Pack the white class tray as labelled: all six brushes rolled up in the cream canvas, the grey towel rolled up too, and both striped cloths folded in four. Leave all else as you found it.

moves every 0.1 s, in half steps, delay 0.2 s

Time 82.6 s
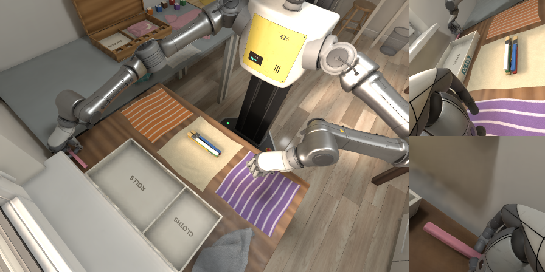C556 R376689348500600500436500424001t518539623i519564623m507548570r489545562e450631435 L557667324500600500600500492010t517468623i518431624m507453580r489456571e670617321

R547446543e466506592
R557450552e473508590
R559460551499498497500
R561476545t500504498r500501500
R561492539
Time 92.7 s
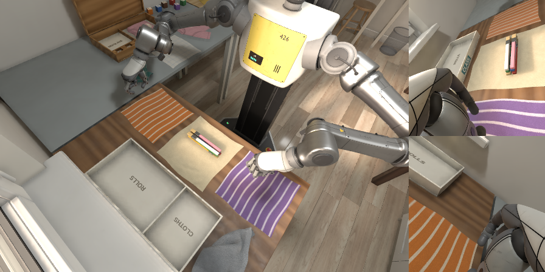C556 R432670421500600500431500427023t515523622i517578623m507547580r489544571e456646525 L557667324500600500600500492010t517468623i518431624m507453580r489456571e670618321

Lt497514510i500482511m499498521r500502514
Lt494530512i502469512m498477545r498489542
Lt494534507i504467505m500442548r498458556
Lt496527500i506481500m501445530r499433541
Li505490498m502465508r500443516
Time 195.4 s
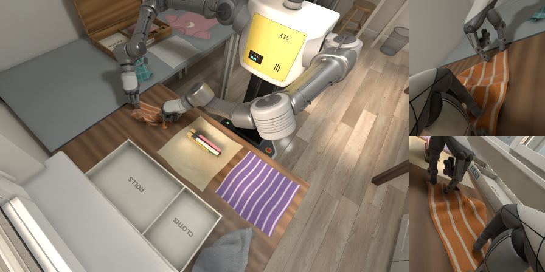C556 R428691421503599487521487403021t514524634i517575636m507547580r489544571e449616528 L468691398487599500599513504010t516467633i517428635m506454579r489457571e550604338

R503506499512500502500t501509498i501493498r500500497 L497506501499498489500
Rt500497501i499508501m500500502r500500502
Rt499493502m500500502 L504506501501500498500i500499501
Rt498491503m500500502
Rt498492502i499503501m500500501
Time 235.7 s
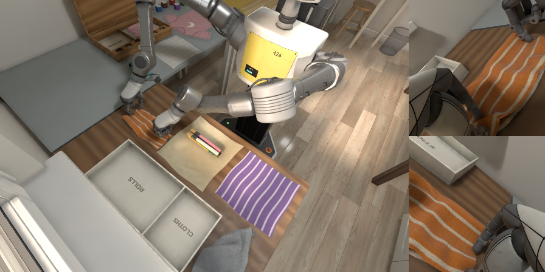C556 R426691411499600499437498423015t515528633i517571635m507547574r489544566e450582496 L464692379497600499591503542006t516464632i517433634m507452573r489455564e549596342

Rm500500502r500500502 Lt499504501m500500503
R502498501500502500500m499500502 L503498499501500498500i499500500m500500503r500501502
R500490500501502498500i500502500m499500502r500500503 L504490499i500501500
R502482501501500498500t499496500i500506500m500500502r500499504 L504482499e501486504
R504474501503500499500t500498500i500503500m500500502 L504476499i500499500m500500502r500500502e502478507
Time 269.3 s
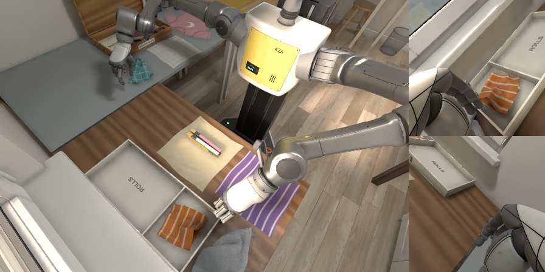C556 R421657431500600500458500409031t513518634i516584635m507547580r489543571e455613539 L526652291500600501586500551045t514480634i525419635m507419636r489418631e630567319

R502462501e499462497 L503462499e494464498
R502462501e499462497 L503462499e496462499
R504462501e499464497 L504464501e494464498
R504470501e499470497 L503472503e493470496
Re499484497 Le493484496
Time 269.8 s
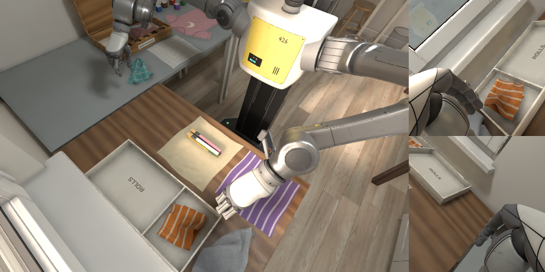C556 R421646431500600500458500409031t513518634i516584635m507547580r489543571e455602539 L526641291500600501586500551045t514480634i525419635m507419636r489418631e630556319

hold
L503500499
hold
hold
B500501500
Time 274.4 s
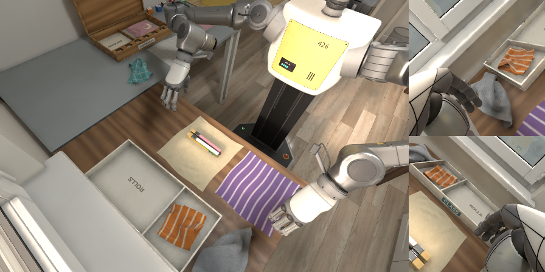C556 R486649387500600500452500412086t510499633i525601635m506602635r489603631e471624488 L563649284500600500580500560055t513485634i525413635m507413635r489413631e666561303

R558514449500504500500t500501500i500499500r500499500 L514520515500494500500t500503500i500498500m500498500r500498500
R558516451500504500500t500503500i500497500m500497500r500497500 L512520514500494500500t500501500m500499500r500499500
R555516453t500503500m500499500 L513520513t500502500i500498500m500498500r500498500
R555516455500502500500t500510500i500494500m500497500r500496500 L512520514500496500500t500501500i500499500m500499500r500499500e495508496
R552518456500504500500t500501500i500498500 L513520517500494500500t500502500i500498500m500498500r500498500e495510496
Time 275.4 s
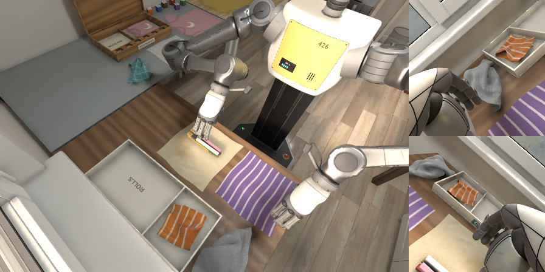C556 R515659360500600500446500416067t512509634i525593635m506594635r489593631e478642444 L570661291500600500574500568064t512489634i525409635m507409635r489408631e668570301

R540520467t500499500i500499500m501500500 L512522514500496500500
R538518468498504499500t500499500i500501500m500498500 L512522516500496500500
R538520468497504501500t500498500 L511522518500496500500
R537524470499504502500m500499500 L512524516500494500500
R535528469500504500500 L513526517498494499500
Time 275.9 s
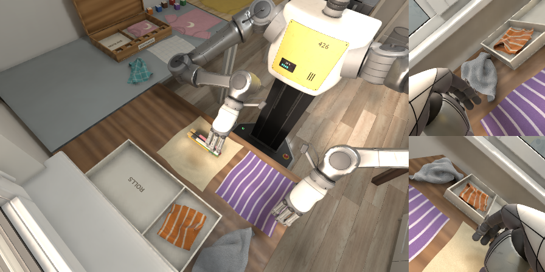C556 R526665350500600500443500418066t512510634i525591635m506593635r489593631e485647430 L573667295500600500570500571065t512489634i525409635m507409635r489408631e669575299

R535530469498504499500 L515528519498496499500e494520494
R535534469498504499500 L514528521500496500500e491520495
R535534471498506499500 L514530521500496500500e494524494
R531534474497506501500 L513530519499496502500e496526494
R528536478497504501500 L513530517499496502500
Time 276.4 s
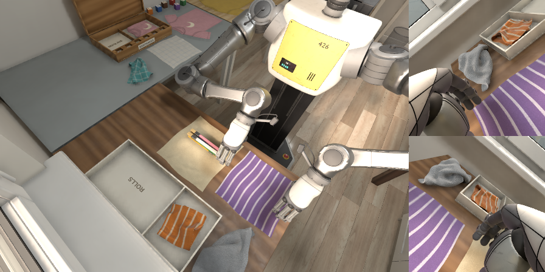C556 R536673341500600500440500420066t512510634i525592635m507592635r489593631e494652421 L576675299500600500567500574065t512489634i525409635m507409635r489408631e668581298

R523534480498504499500e523510482 L512528516500496500500
R520532483 L510526516500496500500
R514530490500502500500 L507524511
R510526495 L504522508
R505522497 L502520507
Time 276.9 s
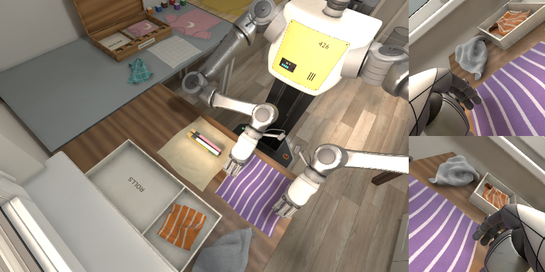C556 R543683334499600499437499423066t512510634i525592635m507592635r489593631e500656417 L579684303499600499564501577065t512489634i525409635m507409635r489408631e668587297

R502518501 L501518504
R499516502 L501516503
R499514502 L499514502
L499508502
R501502504
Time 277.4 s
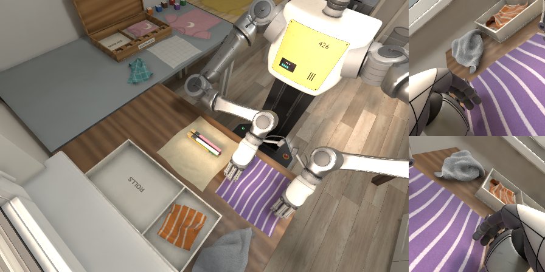C556 R544689333499600500436499423066t512510634i525592635m507592635r489593631e502658418 L580689304499600499564501577065t512489634i525409635m507409635r489408631e667591296

hold
hold
R499498502
hold
hold
R497498503 L497498503
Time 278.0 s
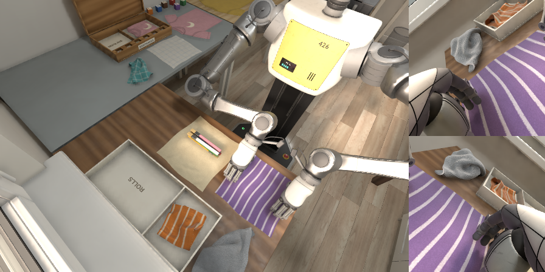C556 R544690333499600499436499423066t512510634i525592635m507592635r489593631e502658418 L580690304499600499564501577065t512489634i525409635m507409635r489408631e667592296

L494498504
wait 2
R499498502
hold
R499502502 L501502503
R499508502 L501506503
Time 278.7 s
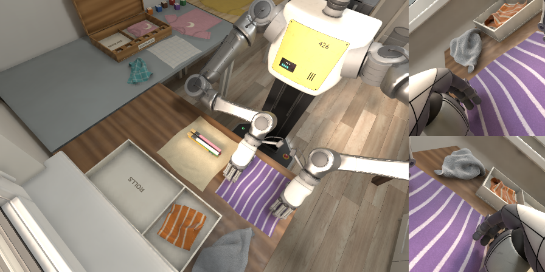C556 R544690333499600499436499423066t512510634i525592635m507592635r489593631e501658418 L579690304499600499564501577065t512489634i525409635m507409635r489408631e666592296

R501510503497500501500 L501508503498498499500
R501508504 L501508503
R499504504
R499504502
R499504502 L501502503
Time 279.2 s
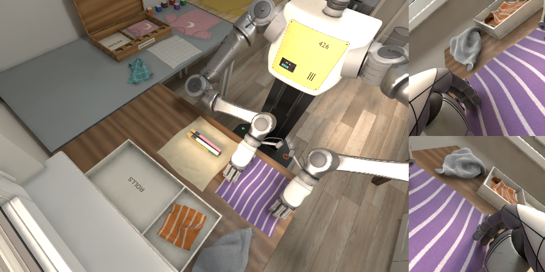C556 R544692334499600498436498423065t512510634i525592635m507592635r489593631e502659419 L579692304499600499564502577065t512489634i525409635m507408635r489408631e665593296

hold
Rt500501500i500498500m500499500r500498500 Lt500499500i500501500m499501500r500501500
Rt500503500r500495500 L501502503499500502500t500496500i500502500r500504500
Rt501512499i500493500m500497500r500494500 Lt501489500i499506500m500503500r500506500
Rt501521498i499489499m500494499r500495500 Lt501481498i499510499m500505499
Rt502523497i499488499m500492499r500496500 Lt502477497i499512499m500507499r500504500
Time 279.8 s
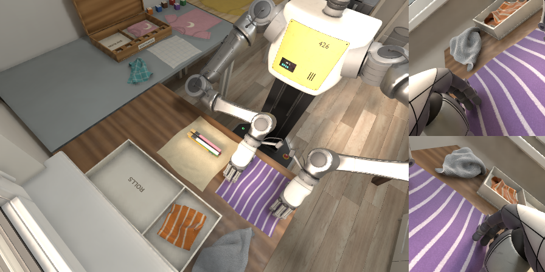C556 R544692334499600499436498423062t512512634i525589635m506591635r489588631e502659419 L580692304499600499564502577061t512487634i525411635m506409635r489412631e666594296

Rt501519497i499489499m500491499r500494500 Lt501480496i500511498m500509499r500505500
Rt500510499m500492500r500492500 Lt500490498i500508499m500508500r500507500
Rt499501501i500496500m500494501r500491500 Lt499499500i500504500m500506500r500508500
Rt498497501m500496500r500493500 Lt498503502r500506500
Rt498495501i501501500m500498500r500497500 Lt498505502i500499501r500503500
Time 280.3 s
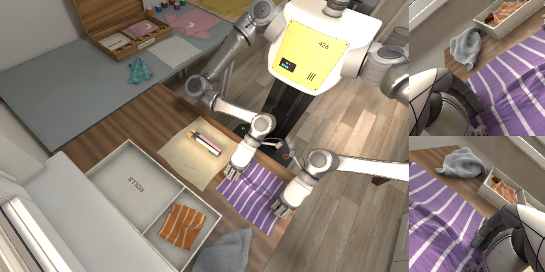C556 R544692333499600498437498423024t516536632i524574634m506579634r489578631e502659419 L579692304498600498564502577024t516464631i524426634m506421634r489421631e666594296

Rt498492502i501503501m500499501r500501500 Lt498508502i501497501m500501501r500499500
Rt498490502i501504501m500500501r500504500 Lt498510502i501496501m500500501r500498500
Rt499493502i500501501r500501500 Lt499507502i501499501r499500500
Rt499494501m500498500 Lt499504501i500499500m500499500r500501500
Rt499495501i500499500 Lt500498500i500502500m500501500r500505500
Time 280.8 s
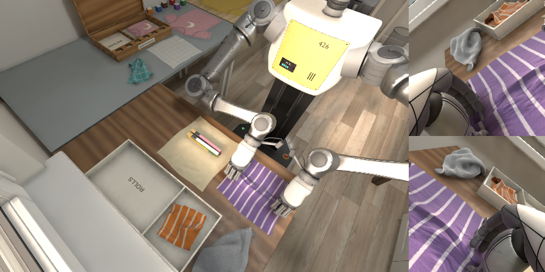C556 R544692333499600498436498423031t515530633i525577635m506577635r489578631e502659419 L579692304498600498564502577032t515471633i525423635m506422635r489423631e666594296

Rt499494501 Lt500494499i499504499m500503500
Rt499494502 Lt500494499
Rt499493501 Lt500496500i500502500m500501500r500502500
Rt499493501 Lt499500500
Rt499493501 Lr500502500
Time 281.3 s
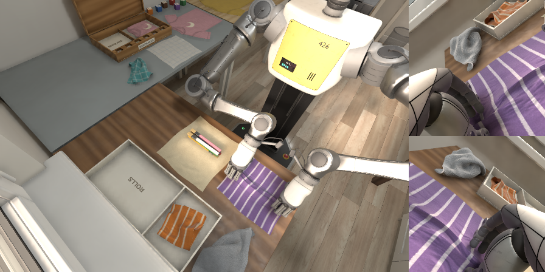C556 R544692333499600498436498423032t515527634i525576635m506576635r489576631e502659419 L580692304498600499564502577024t516466633i524427635m506424635r489428631e666594296

Rt499494501 Lt499502500m500501500
Rt499496501i500499500
Rt499500500r500496500 Lt500497500i500502500m500502500
R501504504499500502500t501509498i500495499m500498500r500494500 Lt500492498i500504499m500503499
Rt501517496i499491498m500495499 Lt501486496i499508498m500505499
R499504502497500501500t502521494i499489497m500494498r500497500 L499502502t501484495i499509498m500505499r500502500
Rt501515496i499492498m500495499r500498500 Lt500489496i499507498m500504499
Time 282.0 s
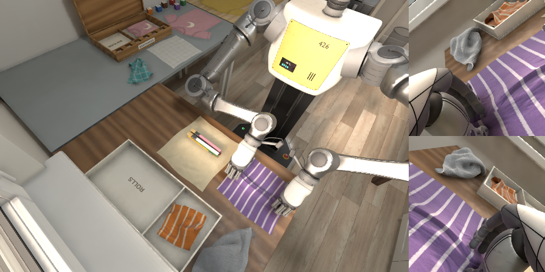C556 R544692334498600499436498423021t516534632i525570634m506573635r489571631e502659419 L580692304498600498564502577014t517459631i524432634m506428634r489430631e666594296

Rt500508498i500494499m500496500r500497500 Lt499494498i500505499m500503500r500503500
Rt499504499m500497500r500496500 Lt499495499i500505499m500503500
Rt499505499i500495499m500496500r500496500 Lt499496499r500502500
R499500502497500501500t499506498i499495499m500496500r500497500 Lt499495499i500505499m500503500r500502500
Rt499507498i499494499r500497500 Lt499495499m500503500r500503500
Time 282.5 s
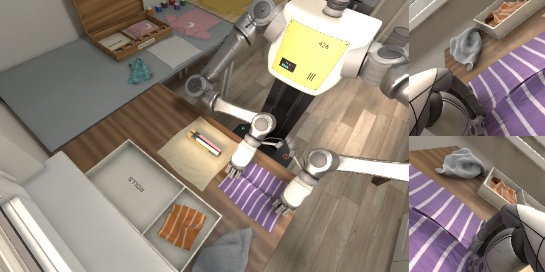C556 R544692334498600498437497423002t518546630i524563633m506567633r489566631e502660419 L580692304498600498564502577000t519450629i524438633m506433633r489433631e666594296

Rt500508497i499493498m500496499r500497500 Lt499495499i499505499m500503500
Rt500508497i499493498m500496499 Lt499494498m500503500r500503500
Rt500509497i499492498m500496499r500498500 Lt499493497i499506498m500503499
Rt500509497 Lt499493498i499507498r500502500
Rt500510497m500495499r500499500 Lt499493498m500502500r500502500
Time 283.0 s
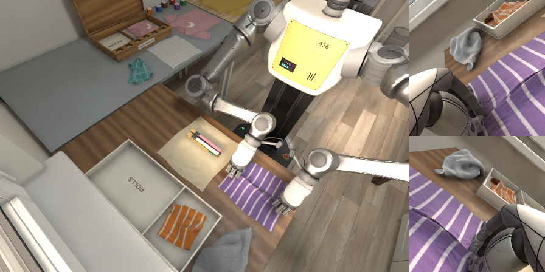C556 R544692333497600496437496423001t518546631i524562634m507565634r489562631e502660419 L580692304498600499564502577000t519449630i524439634m506438633r489438631e666594296

Rt500510496i499491497r500498500 Lt500493497
Rt500511496 Lt500492496i499508497m500502500r500502500
Rt500511496m499495498 Lt500492496i499509497
Rt500511496 Lt500492497
Rt500511496i499490497 Lt500492497
Rt500511495 Lt500491497m500501500
R499496504t500512495m500494498r500499500 L501496503t500491496r500501500
R499488502t500512495e496490492 L501488503t500491496i499509497
R499482502503500499500t500512495i499490496 L499480502t500491496m500501500e496478501
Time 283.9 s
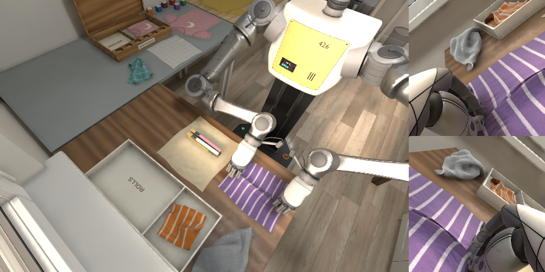C556 R544692334497600497437496423001t518546631i524562635m506564634r489560631e502660419 L580692304498600499564502577000t519448630i524439634m506440633r489441631e666594296

R501478503t501513495 L499478504t500491496e496478501
R499478504503500499500t501513495 L499478504t500491496i498510496r500501500e497484501
R499478502t501513495 L499480502t498511504i500498501m500497502e502486501
R499486502t501513495i499489496m500494498r500499500 L499486502t498508504i500502501m500500502r500503500e502494501
Rt501513495 L501494503t499505503i500503500m500502501r500503500
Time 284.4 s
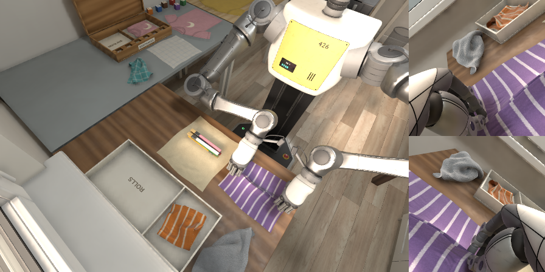C556 R544687334498600499437498423001t518546632i524562635m506563635r489559631e501657417 L580687304498600499564502577000t519450631i524438635m506440634r489442631e666589296

R499498502t501513495 Lt500499501i500505500m500504500
Rt501513495 Li500505500m500505500
Rt501513495 Lt500498499i500501499m500501500
Rt501513495 Lt501488496i499506497m500503499
Rt501513495 Lt502480492i498510495m500505497
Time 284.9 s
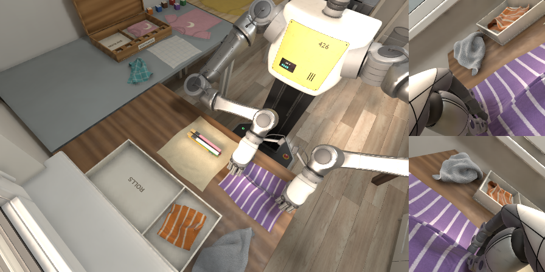C556 R544686333498600499437498423000t518546632i525562635m506563635r489558631e501657417 L580686304498600499564502577000t518455634i525443636m506444635r489445631e667589296

Rt501513495 Lt501485494i498509497m500504498
Rt501513495 Lt500496498i499501499m500496500r500494501
Rt501514495 Lt497516501i502486501m500490501r500485501
Rt501514495 Lt496523501i501481501m500477501r500480500
Rt501514494m500493497r500499500 Lt496526500i500481500m500482500r500480500
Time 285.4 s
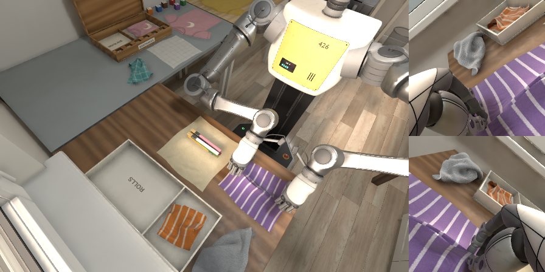C556 R544686333498600499436498423000t518546632i525562635m506563635r489558631e501657417 L580686304498600499564502577000t518454633i525439635m507440635r489438632e667589296

Rt501514494i498488496 Lt497516500i499489500m500487500r500488499
Rt501514494 Lt499507500m500495500
Rt501514494
Rt501514494
Rt501514494 Li500500499m500499500
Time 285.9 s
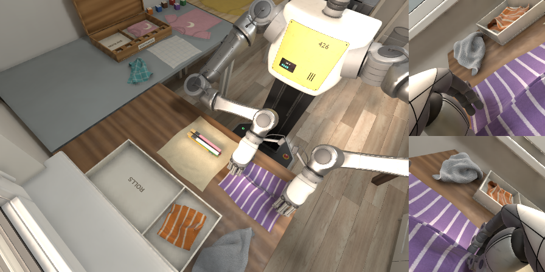C556 R544686333498600499437498423000t518546632i524562635m506563635r489557631e501657417 L580686304498600499564502577044t514479634i525420635m507419635r489419631e667589296

Rt501514494
Rt501514494i499488495
Rt501515494
Rt501515494
Rt501515494
Rt501515494 Lt500501500i500498500m500499500r500498500
Rt501515494 L501504504
Rt501515494 L499510508t500502500m500498500
Rt501515494 L498512508i500499500r500499500
Rt501515494 L498512506t500502500r500499500
Rt501515494 L500512506i500499500m500499500r500499500
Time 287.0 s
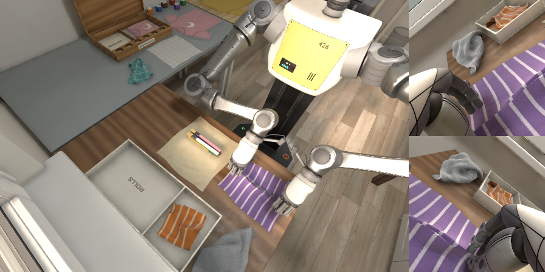C556 R544686333498600499436498423000t518546632i525562635m506563635r489557631e501657417 L580688305498600499564502577047t513481634i525418635m507417635r489417631e666591296

Rt501515494 L500510506498500499500
Rt501515494 L499508504
Rt501515494 L499506502
Rt501515494 L499504502
Rt501515494 L501504503
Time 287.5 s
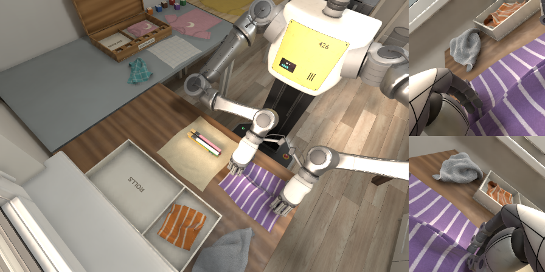C556 R544686333498600499436498423000t518546632i525562635m506563635r489557631e501657417 L579691305499600498564503577049t513482634i525417635m507416635r489416631e665594295

Rt501515494
Rt501515494
Rt501515494
Rt501515494
Rt501515494 Lt500498500i499501500m500502500r500502500
Rt501515494 Lt500496500i499502500m500501500r500504500
Rt501515494 Lt501487498i499506499m500503499r500505500
Rt501515494 Lt502479496i499510499m500505499r500504500
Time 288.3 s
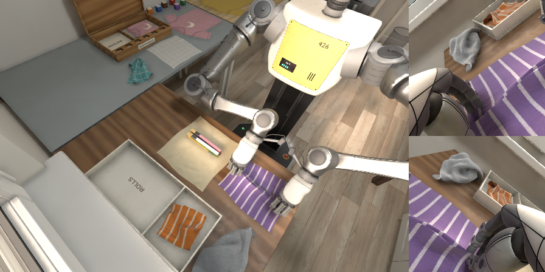C556 R544686334498600499436498423000t518546632i525562635m506563635r489557631e501657417 L579691305499600498564502577048t513482634i525417635m507417635r489417631e665594295

R499498502t501515494 Lt502479496i500511499m500506499r500503500
Rt501515494 L499502502497500503500t501485497i500509499m500507499r500504500
Rt501515494 Lt500491498i500507499m500507499r500506500
Rt501515494 Lt499494499i500506499m500506500r500506500
Rt501515494 Lt499495499i500506499m500506500r500506500
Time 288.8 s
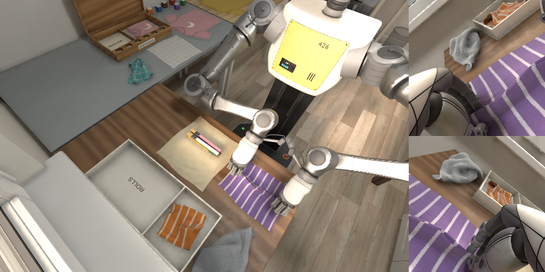C556 R543686333498600499436498423000t518546632i525562635m506563635r489557631e501657417 L579692305498600497564504577014t518458630i524430634m507425634r489424631e665595295

Rt501515494 Lt499495499i500505499m500505500r500505500
Rt501515494 Lt499496499i500504500m500504500r500504500
Rt501515494 Lt499495499i499504500m500504500r500504500
Rt501515494 Lt499495499i499505499m500504500r500504500
Rt501515494 L501500503497500501500t499493498i499506498m500504499r500504500
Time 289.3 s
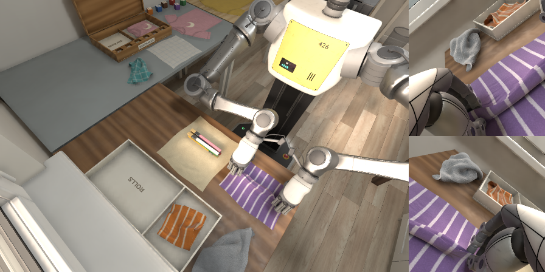C556 R544686333498600499436498423000t518546632i525562635m506563635r489557631e501657417 L579692305498600497564504577002t518453630i524437633m507433634r489432631e665595295

Rt501515494 L501500503t500492497i500507498m499504499r500503500
Rt501515494 Lt500492497
Rt501515494 L499500502499500502500t500492497m500504499r500501500
Rt501515494 Lt500492497i499508498r500501500
Rt501515494 Lt500491497m500504499r500502500
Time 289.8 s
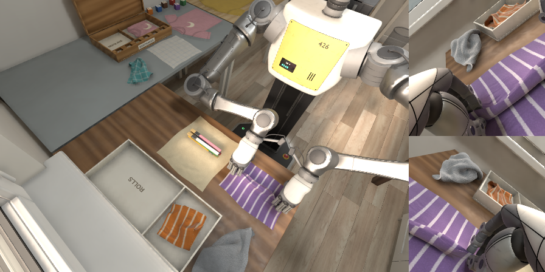C556 R544686333498600499436498423000t518546632i525562635m506563635r489557631e501657417 L580692305497600496564505577000t518453630i525437634m506436634r489437631e666596296

Rt501515494 L501500503497500501500t500491497
Rt501515494 Lt500490497i499509497m500504499r500502500
Rt501515494 Lt500490496
Rt501515494 Lt500490496m500505499
Rt501515494 Lt500489496r500501500
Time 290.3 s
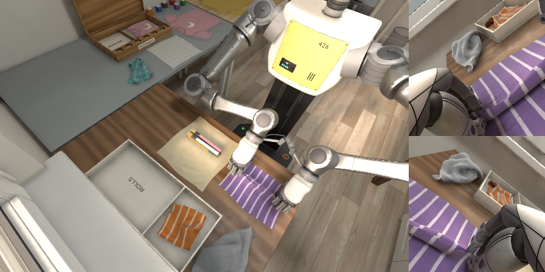C556 R544686334498600499436498423000t518546632i525562635m506563635r489557631e501657417 L580692305495600495564507577000t518453631i525438635m507437634r489440631e666596296

Rt501515494 Lt500489496i498510497
Rt501515494 Lt500489496
Rt501515494 Lt500488496m500506498r500501500
Rt501515494 Lt500488495i499511496
Rt501515494 Lt500488495r500501500
Rt501515494 Lt501488495
Rt501515494 L499500502t501487495
R501496503t501515494 L499494502501500498500t501487495
R501492504t501515494 L501488503503500499500t501487495
R501488504t501515494 L501482503503500499500t501487495m499507497r500501500
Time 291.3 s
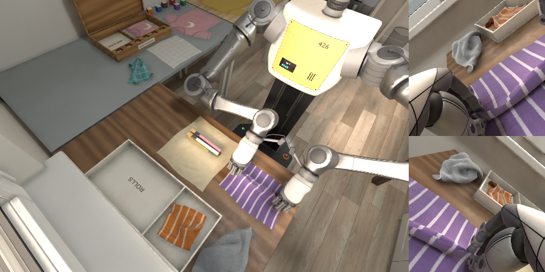C556 R544686333498600499436498423000t518546632i525562635m506563635r489557631e501657417 L579691305496600495564507577000t518453632i525438635m507437635r489442631e666596296

R503488505t501515494 L501478504503500497500t501487495e496474501
R504488506t501515494 L501478504t501487495
R502486507t501515494 L501478504t501487494
R502484507501500498500t501515494 L501476504501500498500t501487494
R502484507t501515494 L503474505t501487494
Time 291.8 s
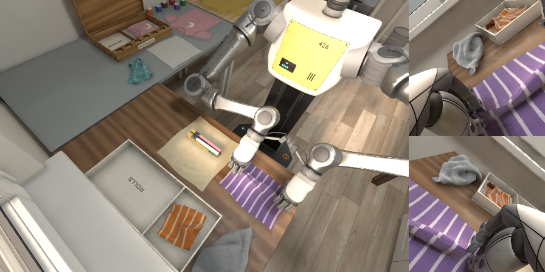C556 R544683334498600498437498423000t518546632i525562635m506563635r489557631e501656416 L580687306497600497564504577000t518453632i525438635m506438635r489443631e667591296

R504482508t501515494 L503474505501500498500t501487495
R504478508t501515494 L502474507503500499500t501487495i498511496
R504476508t501515494 L502472507t501487495
R504476508t501515494 L504470508501500498500t501487494
R506474508t501515494 L504470506501500498500t501487495
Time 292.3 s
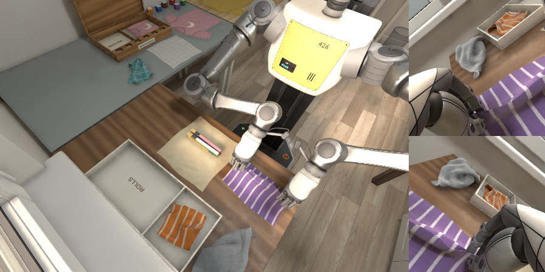C556 R545678336499600499436499423000t518546632i525562635m506563635r489557631e501655415 L581680307498600499564502577000t518453632i525438635m506438635r489443631e669586297

R506472508t501515494e497484489 L504468508t501487495e504472506
R506470508t501515494e488470486 L506468508501500498500t501487495
R505468510503500499500t501515494e480458483 L506468508t501486495
R505466510t501515494e478452482 L505466510t501486494
R507464511t501515494e480450483 L507466511t501486494
